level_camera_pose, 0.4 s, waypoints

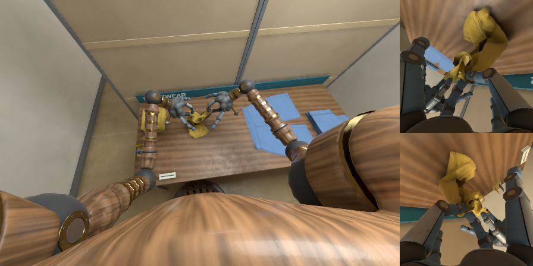R 66 746 544, -67 74 -3, -73 -67 -18, 0, tips 0 -12 176, 124 0 174, 0 8 173, -115 0 177. L -61 745 524, 65 74 17, -74 67 -5, 0, tips 0 11 176, 115 0 177, -1 -8 174, -116 0 177. Base. Camera 969, 0 89 45, 100 0 0
R516687386433574497427433482000t500500500i500500500m500500500r500500500 L485686381565574517426567495000t500500500i500500500m500500500r500500500 B500500500

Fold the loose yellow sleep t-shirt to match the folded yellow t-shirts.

R517677388432573498429433480000t500522484i505500496m500473478 L484676382565573520426567496000t500478484i501500500m500529477
